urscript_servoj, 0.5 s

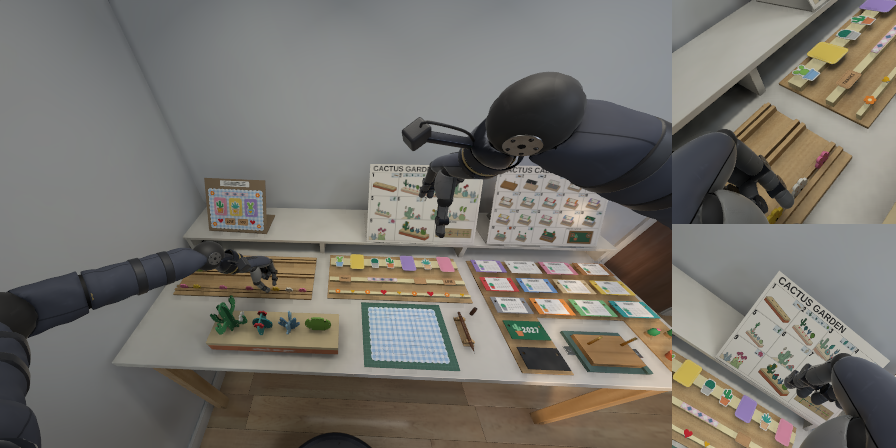R joints 100 46 -71 120 -106 98 -110, 486 -149 467, 0 0 -100, 100 0 0, 96, tips 15 -12 123, 21 106 124, 4 106 125, -13 107 122, -28 104 102. L joints 61 60 -88 92 92 -34 6, 523 247 111, -22 -26 -94, -91 41 9, 5, tips 15 -32 124, 15 -62 125, 6 -44 74, -10 -40 66, -21 -39 60. Torso joints 808. Base. Head 5 41. Camera 134 7 727, 75 6 -66, 8 -100 0
servoj([1.7457, 0.7961, -1.2381, 2.1015, -1.8587, 1.7188, -1.9124]) # right
rq_move(0) # right
set_thumb([0.015, -0.012, 0.123]) # right
set_index([0.021, 0.106, 0.124]) # right
set_middle([0.004, 0.106, 0.125]) # right
set_ring([-0.013, 0.107, 0.122]) # right
set_little([-0.028, 0.104, 0.102]) # right
servoj([1.0686, 1.0454, -1.5328, 1.5998, 1.5991, -0.5961, 0.1013]) # left
rq_move(241) # left
set_thumb([0.015, -0.032, 0.124]) # left
set_index([0.015, -0.062, 0.125]) # left
set_middle([0.006, -0.044, 0.074]) # left
set_ring([-0.010, -0.040, 0.066]) # left
set_little([-0.021, -0.039, 0.060]) # left
set_torso([0.808])
set_base([0.000, 0.000, 0.0000])
set_head([0.0796, 0.7192])

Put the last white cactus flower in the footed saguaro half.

servoj([1.0002, 0.9602, -1.5108, 1.6904, 0.7742, -0.6677, 1.0559]) # left
rq_move(242) # left
set_thumb([0.014, -0.032, 0.124]) # left
set_index([0.016, -0.061, 0.125]) # left
set_ring([-0.010, -0.041, 0.065]) # left
set_base([0.000, 0.000, -0.0005])
set_head([0.0818, 0.7213])
